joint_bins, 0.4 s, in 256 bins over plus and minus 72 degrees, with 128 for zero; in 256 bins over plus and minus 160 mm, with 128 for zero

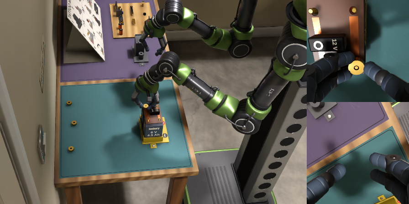R joints 2 -9 135 -16 -89 -161, 422 -261 172, 0 0 -100, -90 44 0, 30, tips 0 -24 146, 12 23 147, -12 23 146. L joints -31 5 112 -16 -80 -158, 486 13 128, 0 0 -100, 99 -11 0, 12, tips 0 16 144, 12 -13 146, -12 -14 146. Torso joints 709. Base. Camera 677 1080 1365, -14 -65 -75, -99 14 6

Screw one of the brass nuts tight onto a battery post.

128 128 128 128 128 128 61 128 128 128 128 128 128 128 128 128 120 137 116 90 96 193 35 128 135 130 128 120 130 128 120 130 128 128 128 128
